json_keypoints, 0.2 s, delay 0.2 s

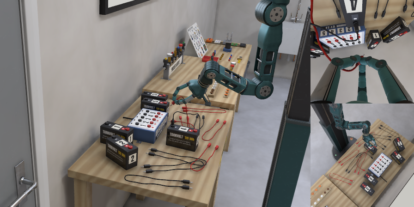R 431 76 230, 74 12 -66, 34 78 53, 3, tips 0 -14 152, 1 1 149, -13 7 152. Base. Camera 99 1633 888, 25 -89 -39, -95 -30 6
{"arm": {"points": [341.9, 61.3, 309.2, 427.0, 66.6, 224.0, 435.0, 84.9, 236.3], "thumb": [0.0, -14.0, 152.1], "index": [1.1, 0.7, 149.1], "middle": [-12.8, 7.4, 151.9]}, "base": [0.0, 0.0, 0.000]}

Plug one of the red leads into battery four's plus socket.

{"arm": {"points": [286.0, 97.3, 312.3, 373.7, 106.9, 230.4, 373.3, 126.4, 234.7], "thumb": [0.0, -5.7, 148.6], "index": [-4.1, -2.5, 145.7], "middle": [-2.6, 1.3, 146.6]}, "base": [0.1, 0.0, 0.000]}
